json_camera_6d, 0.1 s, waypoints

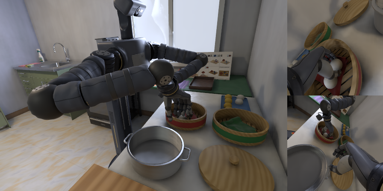R 116 75 563, 8 92 39, 62 -36 70, 35, tips 15 22 124, 21 72 125, 4 72 125, -12 73 122, -28 74 109. L 230 136 872, 9 92 39, -80 -17 58, 41, tips 15 -19 125, 21 -75 126, 4 -75 125, -12 -69 122, -28 -72 109. Base. Camera 521, -8 -92 -39
{"right": {"position": [0.116, 0.075, 0.563], "rotation": [-0.783, -0.185, 0.593, 0.616, -0.357, 0.702], "gripper": 0.035, "thumb": [0.015, 0.022, 0.124], "index": [0.021, 0.072, 0.125], "middle": [0.004, 0.072, 0.125], "ring": [-0.012, 0.073, 0.122], "little": [-0.028, 0.074, 0.109]}, "left": {"position": [0.230, 0.136, 0.872], "rotation": [-0.599, 0.362, -0.714, -0.796, -0.174, 0.580], "gripper": 0.041, "thumb": [0.015, -0.019, 0.125], "index": [0.021, -0.075, 0.126], "middle": [0.004, -0.075, 0.125], "ring": [-0.012, -0.069, 0.122], "little": [-0.028, -0.072, 0.109]}, "base": [0.000, 0.000, 0.000]}

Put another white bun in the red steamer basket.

{"right": {"position": [0.117, 0.075, 0.563], "rotation": [-0.788, -0.181, 0.588, 0.609, -0.360, 0.706], "gripper": 0.034, "thumb": [0.015, 0.023, 0.124], "index": [0.021, 0.072, 0.125], "middle": [0.004, 0.072, 0.125], "ring": [-0.012, 0.071, 0.122], "little": [-0.028, 0.074, 0.109]}, "left": {"position": [0.230, 0.136, 0.872], "rotation": [-0.599, 0.362, -0.714, -0.796, -0.175, 0.579], "gripper": 0.042, "thumb": [0.015, -0.018, 0.124], "index": [0.021, -0.076, 0.126], "middle": [0.004, -0.076, 0.125], "ring": [-0.012, -0.074, 0.122], "little": [-0.028, -0.077, 0.109]}, "base": [0.000, 0.000, 0.001]}
